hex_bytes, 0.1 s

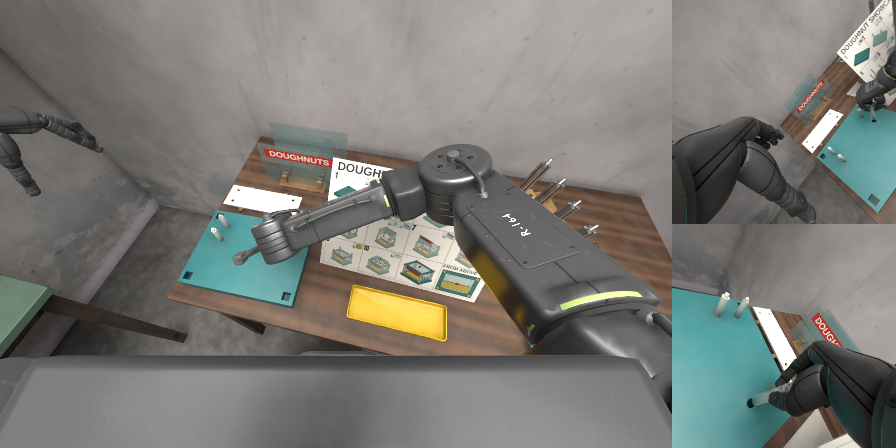R -141 549 295, 0 100 4, -31 -3 95, 2, tips 14 27 104, 14 47 106, 5 38 55, -8 35 49, -18 34 44. L -408 277 271, 0 100 0, -43 0 -91, 81, tips 13 10 103, 18 -89 104, 3 -90 105, -11 -90 102, -24 -88 86. Base. Head 0 58. Camera 668, 0 85 52, 100 0 0

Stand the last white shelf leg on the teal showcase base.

7FD80081880D7E27FFFFF800800800800800800800800800800800800800800800800800800800800800000800800800800800800800800800800800800800800800800800800800800
